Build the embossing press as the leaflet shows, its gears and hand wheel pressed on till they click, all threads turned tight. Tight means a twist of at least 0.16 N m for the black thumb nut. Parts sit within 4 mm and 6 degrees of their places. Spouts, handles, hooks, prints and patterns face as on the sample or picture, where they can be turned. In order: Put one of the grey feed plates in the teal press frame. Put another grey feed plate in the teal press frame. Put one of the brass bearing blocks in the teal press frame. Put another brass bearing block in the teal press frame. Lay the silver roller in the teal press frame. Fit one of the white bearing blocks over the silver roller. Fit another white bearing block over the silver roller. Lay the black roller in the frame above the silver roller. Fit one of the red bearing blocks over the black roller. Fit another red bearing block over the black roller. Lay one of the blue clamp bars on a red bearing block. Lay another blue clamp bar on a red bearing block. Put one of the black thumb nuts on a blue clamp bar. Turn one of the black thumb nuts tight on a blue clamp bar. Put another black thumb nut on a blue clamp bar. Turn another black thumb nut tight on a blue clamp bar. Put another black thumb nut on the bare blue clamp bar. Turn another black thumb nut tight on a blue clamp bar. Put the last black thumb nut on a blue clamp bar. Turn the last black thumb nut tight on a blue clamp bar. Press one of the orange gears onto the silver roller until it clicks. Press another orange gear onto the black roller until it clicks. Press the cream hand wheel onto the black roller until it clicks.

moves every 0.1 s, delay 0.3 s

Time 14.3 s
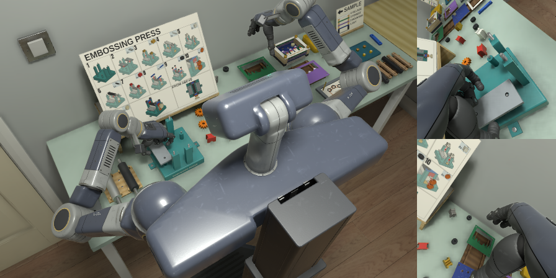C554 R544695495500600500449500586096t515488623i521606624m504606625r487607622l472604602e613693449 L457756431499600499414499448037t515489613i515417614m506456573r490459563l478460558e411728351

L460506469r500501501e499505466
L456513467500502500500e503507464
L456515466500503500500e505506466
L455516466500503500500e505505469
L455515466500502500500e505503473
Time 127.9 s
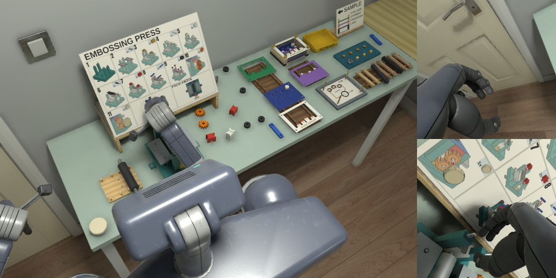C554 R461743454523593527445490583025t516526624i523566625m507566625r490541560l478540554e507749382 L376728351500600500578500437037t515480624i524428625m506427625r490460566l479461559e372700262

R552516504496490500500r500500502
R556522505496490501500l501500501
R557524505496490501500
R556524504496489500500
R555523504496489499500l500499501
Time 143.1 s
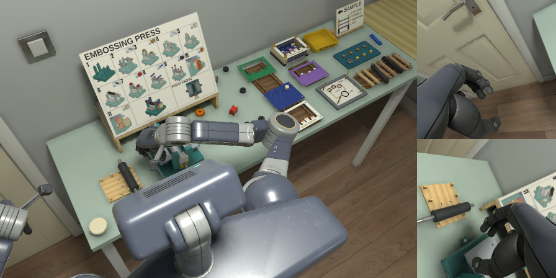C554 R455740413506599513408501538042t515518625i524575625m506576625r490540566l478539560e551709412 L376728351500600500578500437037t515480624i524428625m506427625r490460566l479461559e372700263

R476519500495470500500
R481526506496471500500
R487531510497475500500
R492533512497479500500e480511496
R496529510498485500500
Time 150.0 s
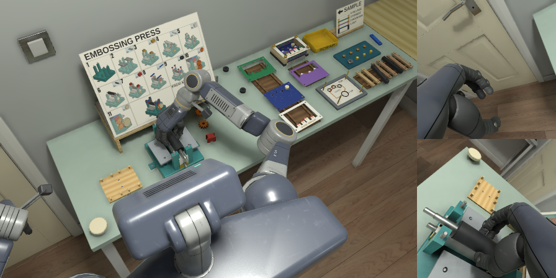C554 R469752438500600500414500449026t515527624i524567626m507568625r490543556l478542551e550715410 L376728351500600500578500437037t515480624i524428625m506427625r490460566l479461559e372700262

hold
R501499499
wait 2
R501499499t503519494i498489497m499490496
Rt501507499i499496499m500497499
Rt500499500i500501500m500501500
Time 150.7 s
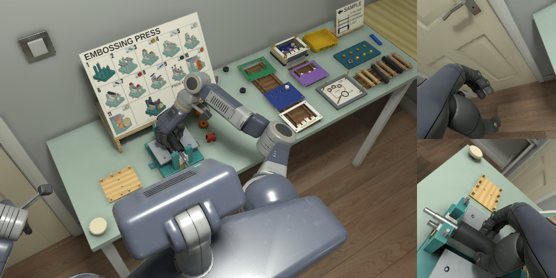C554 R469754438500600500414500449026t515527624i524567626m507568625r490543556l478542551e550717410 L376728351500600500578500437037t515480624i524428625m506427625r490460566l479461559e372700262

Rt500498500i500502500m500502500
Rt500497500i500503500m500503500
Rt500497500i500504500m500504500
Rt500495500i500505500m500505500r500498504l501498502
Rl501498505
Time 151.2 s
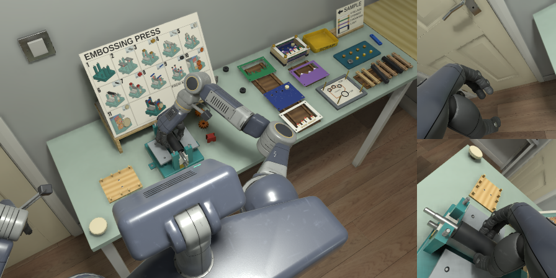C554 R469754438500600500414500449030t515524625i524569626m507570626r490543556l478542551e550717410 L376728351500600500578500437037t515480624i524428625m506427625r490460566l479461559e372700262

Rr500498507l501498505
Rr500499504l500500502
Rr500500503l500500502
Rr500500502l500500502
Rr500500502
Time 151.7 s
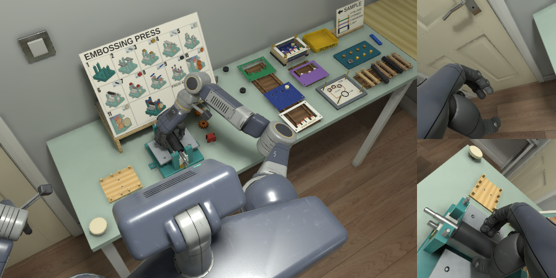C554 R469754438500600500414500449041t515519624i524575626m507575626r490541562l479539556e550717410 L376728351500600500578500437037t515480624i524428625m506427625r490460566l479461559e372700262

Rr500500502l500500502
R501497499
R501490499500502500500r500499501l501500501
R501484499501505500500
R503479500501510500500
R506475502500516501500e514489500
R512477506500522501500
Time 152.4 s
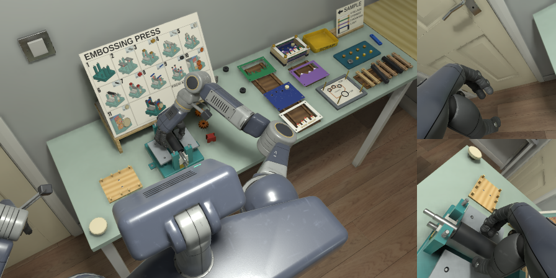C554 R469752438500600500414500450041t515519624i524575626m507575626r490541565l478539559e551716410 L376728351500600500578500437037t515480624i524428625m506427625r490460566l479461559e372700262

R519482509500527500500
R526489512500530500500
R530495515500531500500
R533499517500531500500e529501484
R534500517500531500500e527499484
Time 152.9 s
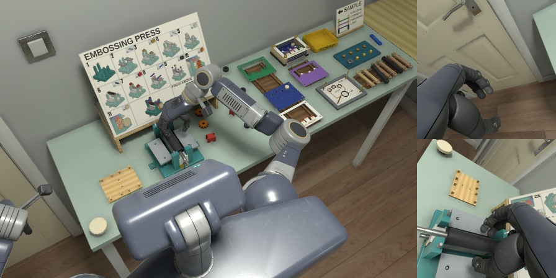C554 R474741441500600501402500482041t515519624i524575626m507575626r490540566l479539559e561713408 L376728351500600500578500437037t515480624i524428625m506427625r490460566l479461559e372700262

R533500516500531500500e524499484
R532501516500531500500e520500485
R528507514500531500500e515502487
R522513510500530500500e510505489
R514521506500530500500e504509492
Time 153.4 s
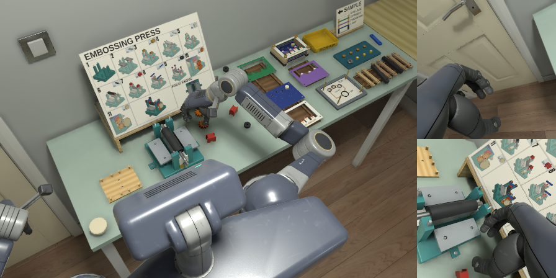C554 R492740450500600501409500540041t515519624i524575626m507575626r490540566l479539559e576713399 L376728351500600500578500437037t515480624i524428625m506427625r490460566l479461559e372700263

R508528503500530500500e498513495
R503532501500527500500e494516497
R501533500500523500500e492518498
R500529499500517500500e492517498
R500523499500511500500e493513498
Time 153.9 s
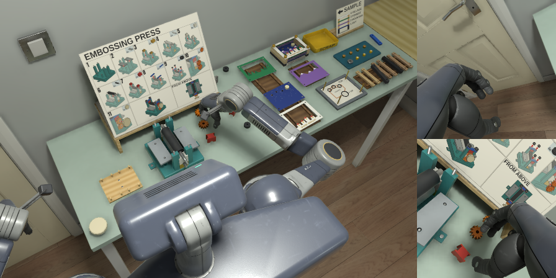C554 R503750456500600500446500584041t515519624i524575626m507575626r490540566l479539559e581718393 L376728351500600500578500437037t515480624i524428625m506427625r490460566l479461559e372700263

R500515499
R501509499
R501504499
hold
hold
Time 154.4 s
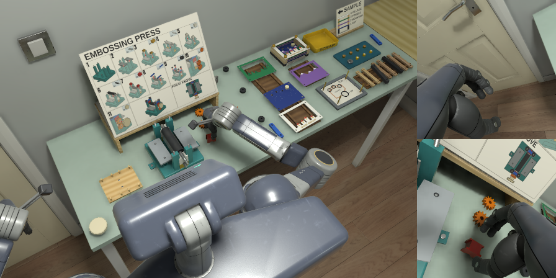C554 R502764456500600500471500596041t515519624i524575626m507575626r490540566l479539559e578725391 L376728351500600500578500437037t515480624i524428625m506427625r490460566l479461559e372700263

R500502500t500504500i500496500m500496500
R500506500500501500500t500506499m500497499
R500511500t500503500m500497500
R500513500t500507499i500496499m500496499
R501511499t500499500i500499500m499500500
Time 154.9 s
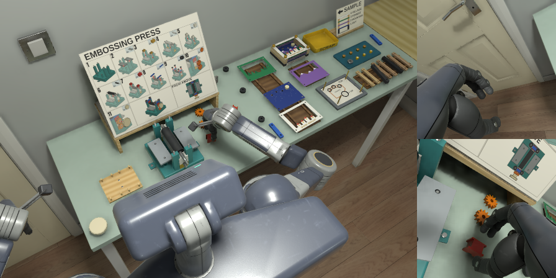C554 R503766456500600500471500596037t515521624i524573626m507573625r490540566l479539559e578726391 L376728351500600500578500437037t515480624i524428625m506427625r490460566l479461559e372700263

R501507499t500499500i500501500m499500500
R501503499
Ri500501500
Rm501500500
hold
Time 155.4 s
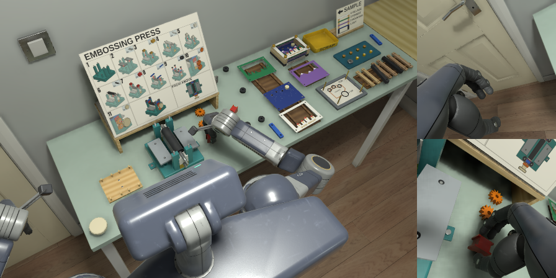C554 R502772456500600500472500596032t515524624i524570625m506571625r490540566l479539559e577729389 L376728351500600500578500437037t515480624i524428625m506427625r490460566l479461559e372700263

Rt500503500i500496500m500496500
Rt500504500i500495500
Ri500495500m500496500
Rt500503500i500495500m500496500
Rt500503500i500495500m500496500
Rt500503500i500495500m500495500
Rt500503500i500494500m500495500
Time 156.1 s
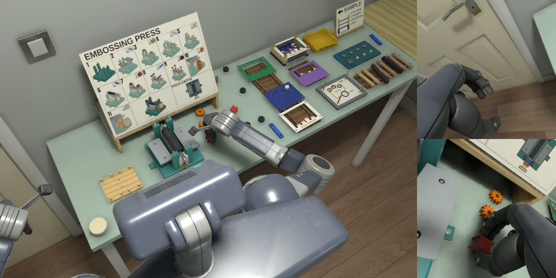C554 R503772456500600500472500596025t515527624i524566625m506567625r490540566l479539559e577729389 L376728351500600500578500437037t515480624i524428625m506427625r490460566l479461559e372700263

Rt500499500i500499500m501500500
Rt500509498i499496499m500498499r500500499
Rt501518495i498493497m499494497r500500497l500500498
Rt502523492i498490496m499490496
Ri498489496r500500497l501500497
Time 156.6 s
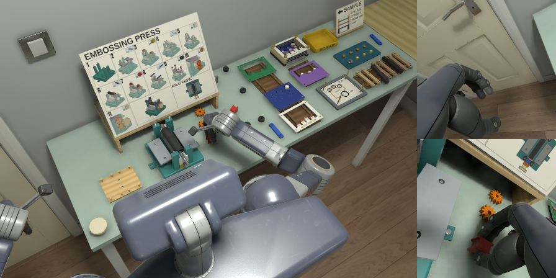C554 R503772456500600500472500596019t515528625i524561626m507562626r490540566l479539559e577729389 L376728351500600500578500437037t515480624i524428625m506427625r490460566l479461559e372700263

Rt503522493i498487496m500489496r500500497
Rt503521493m499489495r500500497l501501498
Rm499489495r500500497l500500498
hold
R500498500r500501497l500500498
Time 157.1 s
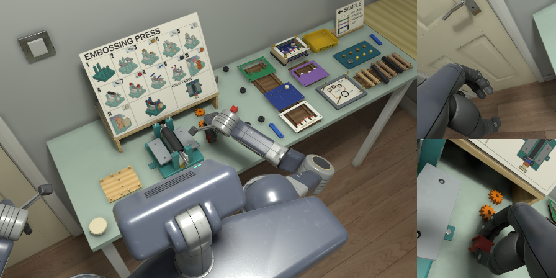C554 R503772456500600500472500596015t515531624i523561626m506562625r490540562l479539556e577729389 L376728351500600500578500437037t515480624i524428625m506427625r490460566l479461559e372700263

R500495500
R500487498
R498478496501499500500r499501499l500501498e502488507
R493468490500498500500e501484510
R487461484500496500500e498483513
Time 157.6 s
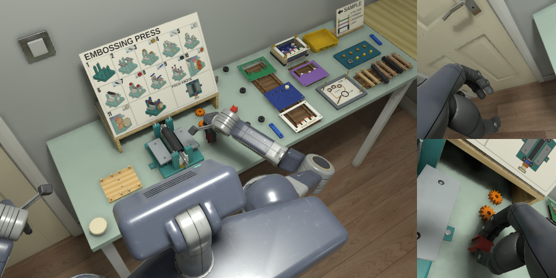C554 R502771456500600500472500596015t515531624i523561626m506561625r490540558l479540553e577729390 L376728351500600500578500437037t515480624i524428625m506427625r490460566l479461559e372700263

R480457476500494500500t502522492r500501499l500501499e494481516
R475457469500493500500e491480518
R471458465500493500500e486479520
R470459463500492500500e481478522
R472463464500492500500e481481520
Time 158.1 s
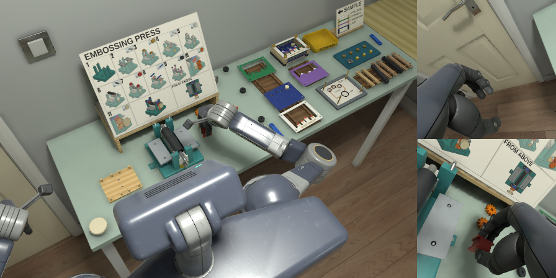C554 R497753449500600500466500594015t515531624i523561626m506561625r490541557l478541551e577721395 L376728351500600500578500437037t515480624i524428625m506427625r490460566l479461559e372700263

R476471466499493500500e479483518
R482485472499494500500e485489512
R489500478500495500500
R495513486
R499520494499499501500
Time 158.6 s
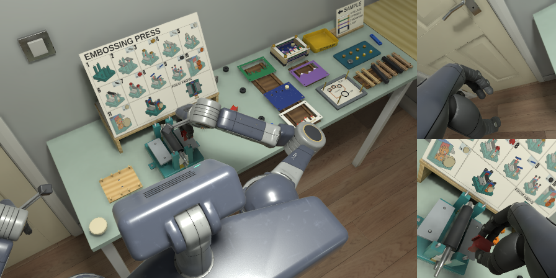C554 R481733430500600501453500588015t515531624i523561626m506561625r490542556l478542551e567710406 L376728351500600500578500437037t515480624i524428625m506427625r490460566l479461559e372700263

R501518498
R501512499
R501505499
R501501499
hold
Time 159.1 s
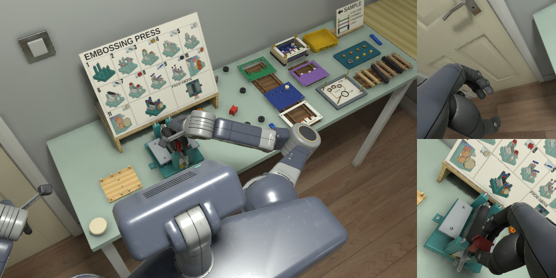C554 R478739424500600500449500586015t515531624i523561626m506561625r490542556l478542551e566714405 L376728351500600500578500437037t515480624i524428625m506427625r490460566l479461559e372700263

hold
R501500500501500500500
R500501500501501501500
R500503500501502502500
R501504500
R501505500
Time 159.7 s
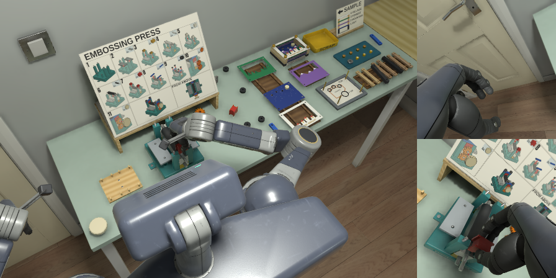C554 R478740424500600500449500586015t515531624i523561626m506561625r490542556l478542551e567715405 L376728351500600500578500437037t515480624i524428625m506427625r490460566l479461559e372700263

R501505500
R501504500
hold
hold
R501500499
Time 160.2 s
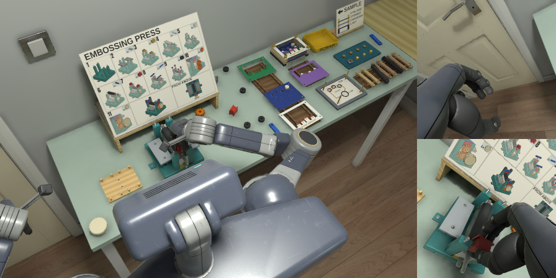C554 R478743424498600501450498587015t515531624i523561626m506561625r490542556l478542551e567717403 L376728351500600500578500437037t515480624i524428625m506427625r490460566l479461559e372700263

Rt501521493m500490496r500501500
hold
R501500499501500500500t501520493i499488495m500491496
R501503499t501517495i499490496m499492497
R501508499502500501500t501515496i499491497m499493497
R501511499504500502500t501514496i499492497e506507493
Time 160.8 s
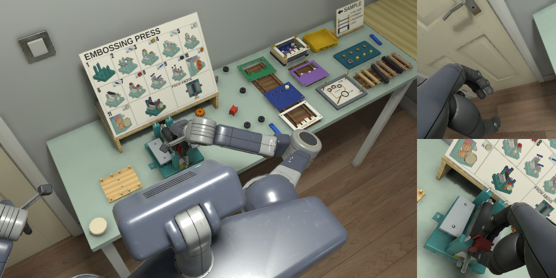C554 R478744424498600501450498587015t515531624i523561626m506561625r490543556l478542551e567717403 L376728351500600500578500437037t515480624i524428625m506427625r490460566l479461559e372700263

R501511499506500503500t501513496m500494498e507509491
R501508499505500502500i499493498e504507494
R501505499t500513497m500495498e501504497
Rt500512497e500501499
hold
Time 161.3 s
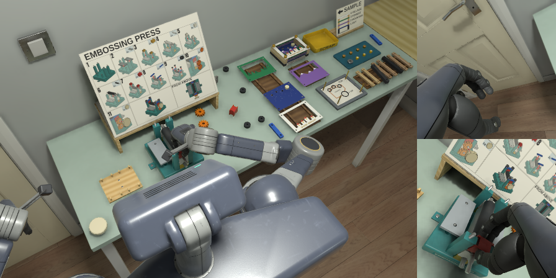C554 R478748424495600508451491586016t515530624i524560625m506561625r490543556l478542551e570721400 L376728351500600500578500437037t515480624i524428625m506427625r490460566l479461559e372700263

hold
Rt500511497
Rt500508498i499495498m500496498
Rt500503499i500498499m500499499
Rt500499500i500501500m500501500
Rt500498500i500502500m500502500
Rt500497500i500504500m500503500
Rt500496500i500505500m500505500
Rt500494500i500510500m500509500r500499502l500499503
Rt500497500i499510500m500509500r500498506
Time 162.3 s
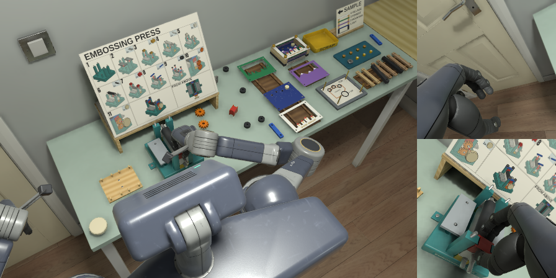C554 R478749424495599509451490586019t515528624i524562626m506563625r490543556l478542551e570721400 L376728351500600500578500437037t515480624i524428625m506427625r490460566l479461559e372700263

Ri499508500r500499504l501498506
Rm500501500l501499503
Rm500498500r500500502
Ri500498500l500500502
Ri500496500r500500502
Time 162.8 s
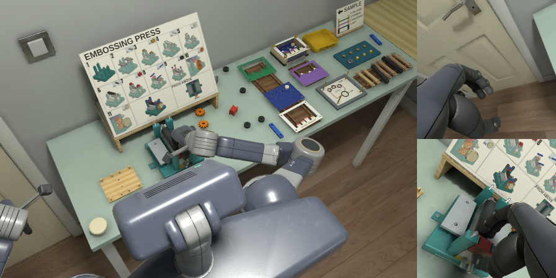C554 R478749424495599509451490586035t515523624i524573625m506573625r490541561l478540554e570722399 L376728351500600500578500437037t515480624i524428625m506427625r490460566l479461559e372700263

R500499499r500500502
R500496499i500497500r500500502l500500502
R501489499r500500502
R501482500l501500501
R503475503r500499501
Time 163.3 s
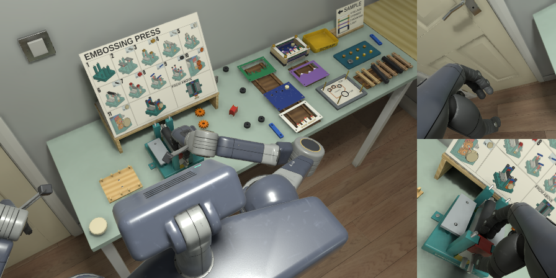C554 R478749424495599509451490586033t515523624i523572625m506571625r490541563l478539558e570722399 L376728351500600500578500437037t515480624i524428625m506427625r490460566l479461559e372700263

R506471506500499499500r500499501e502482507
R512475515500497499500e510483501
R519483525500494498500e518490493
R526496535500492497500e522498486
R532507542500491497500e523503482
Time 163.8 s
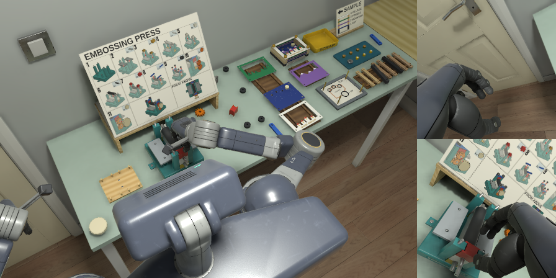C554 R479739426495599509450490586033t515523624i523570625m506571625r490540566l479539559e569716402 L376728351500600500578500437037t515480624i524428625m506427625r490460566l479461559e372700263

R535514545501491497500e520505482
R535516546501490497500e512505487
R534516547501490496500e507503492
R535516547501490496500e503501497
R535516546502490496500e498500502
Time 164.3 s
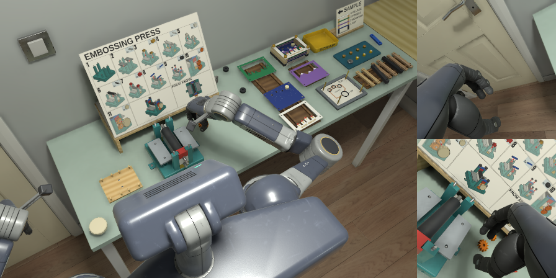C554 R494738446500600509438493578033t515523624i523570625m506571625r490540566l479539559e580714395 L376728351500600500578500437037t515480624i524428625m506427625r490460566l479461559e372700263

R534515546502490497500e494500506
R533517544502490497500e489500510
R531520541502490496500e486499512
R526524533502491496500
R519526524502492497500
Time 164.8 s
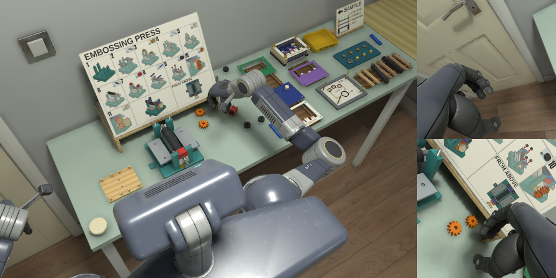C554 R512747472504599510424497565033t515523624i523570625m506571625r490540566l479539559e581715395 L376728351500600500578500437037t515480624i524428625m506427625r490460566l479461559e372700263

R512527514502495498500
R506523506502497499500
R502516501501498499500
R500508500
R500503499
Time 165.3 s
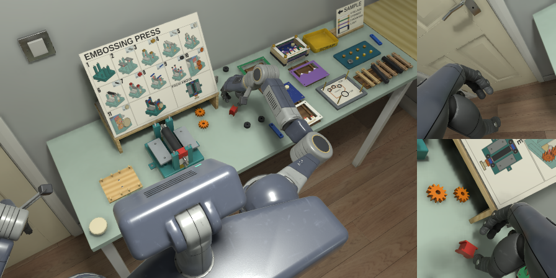C554 R525760489508599513415500552033t515523624i523570625m506571625r490540566l479539559e573717400 L376728351500600500578500437037t515480624i524428625m506427625r490460566l479461559e372700262

hold
hold
hold
hold
R500503499
R500506499
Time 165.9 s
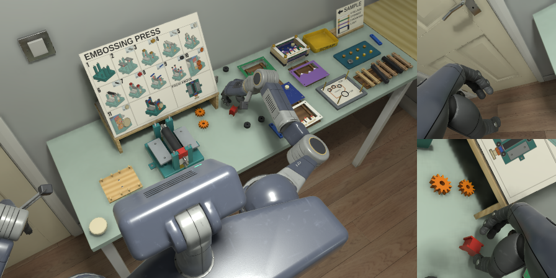C554 R525766489508599514414500551033t515523624i523570625m506571625r490540566l479539559e572719399 L376728351500600500578500437037t515480624i524428625m506427625r490460566l479461559e372700262

R500510499
R500512499500501500500
R500511499
R500507498
hold
R501500499
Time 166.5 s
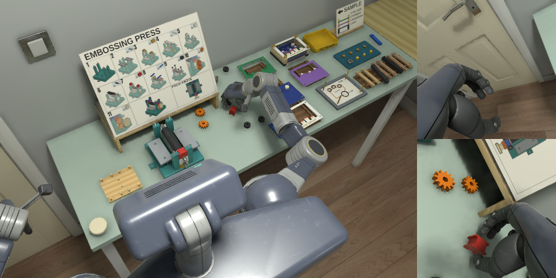C554 R525770489508599514414500551033t515523624i523570625m506571625r490540566l479539559e571721399 L376728351500600500578500437037t515480624i524428625m506427625r490460566l479461559e372700263

hold
hold
Rt500504500i500496500m500496500
Ri500495500
Rt500504500i500495500m500496500
Rt500504500i500495500m500496500
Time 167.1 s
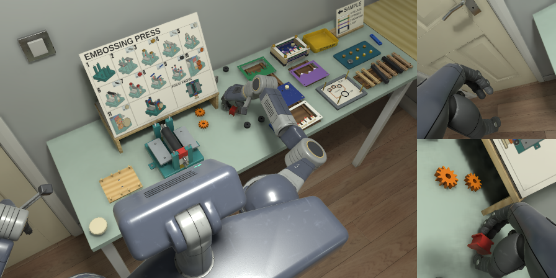C554 R525772489508599514414500551032t515523624i523570625m506571625r490540566l479539559e571722399 L376728351500600500578500437037t515480624i524428625m506427625r490460566l479461559e372700262

R500499499t500504500i500495500m500496500
Rt500504500i500495500m500496500
Rt500499500i500499500m500496500
Rt500501500i500499500m500501500
Rt501510498i499495499m500497499r500500499
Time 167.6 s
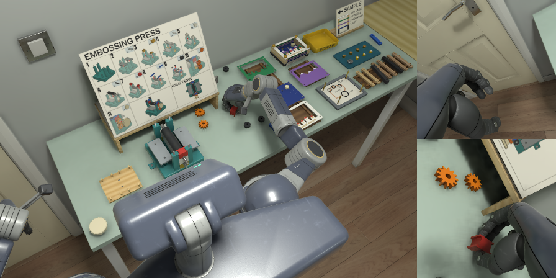C554 R525772489508599514414500551019t515529624i524562626m506564625r490540566l479539559e571722399 L376728351500600500578500437037t515480624i524428625m506427625r490460566l479461559e372700263

Rt502519494i499491497m500494497r500500497l500500497
Rt502523492i498488496m499489496
Rr500500497
Ri498487495m499489495r500500497l501501498
Rt502522492l501501498
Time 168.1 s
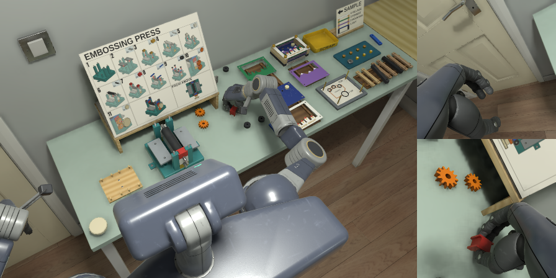C554 R525772489508599514414500551016t515531624i524561626m507563625r490540564l479539558e571722399 L376728351500600500578500437037t515480624i524428625m506427625r490460566l479461559e372700263

Rr500500497l500501498
hold
R500497499m500490496r500501497l500500498
R500495499
R500487499r500501498l500501498e502492503
R500478499e504487504
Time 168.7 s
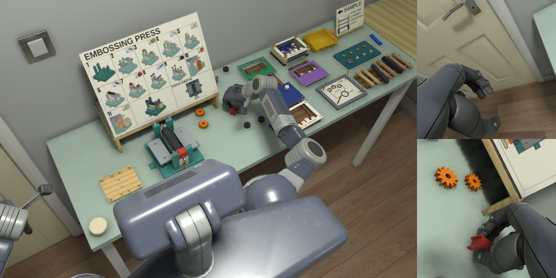C554 R525772489508599514414500551015t515531624i524561625m506562625r490540560l479541554e571722399 L376728351500600500578500437037t515480624i524428625m506427625r490460566l479461559e372700263

R499466498e505484504
R497457497r499501499l500500499e505481505
R490455493500502501500e505481505
R480458488499505501500e504482504
R469466482499507500500e501486504
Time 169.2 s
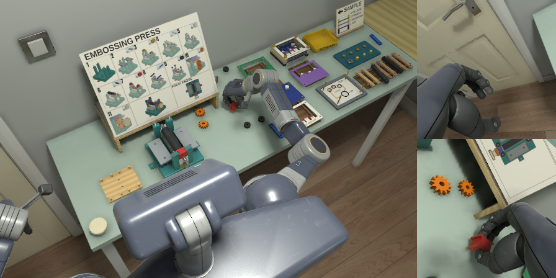C554 R525763489508599514414500551015t515531624i524561625m506562625r490541557l478542552e573717400 L376728351500600500578500437037t515480624i524428625m506427625r490460566l479461559e372700262

R460474477500509500500e498488505
R453480474500510500500e494489507
R449483471500511500500e489486511
R448484470500511500500
R449484471500511500500
